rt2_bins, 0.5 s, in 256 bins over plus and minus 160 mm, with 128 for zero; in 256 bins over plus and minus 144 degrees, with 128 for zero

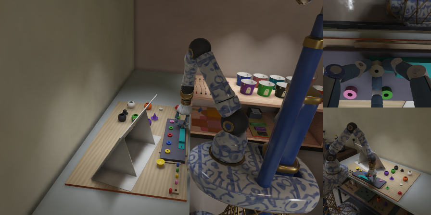R 261 -344 57, 0 1 -100, 47 88 1, 20, tips 0 -18 146, 15 9 146, -17 9 146. Base. Camera 289 825 787, 8 -88 -47, -99 -12 6

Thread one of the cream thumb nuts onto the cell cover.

0 128 128 128 128 128 104 246 128 128 128 128 128 128 128 128 128 128 128 128
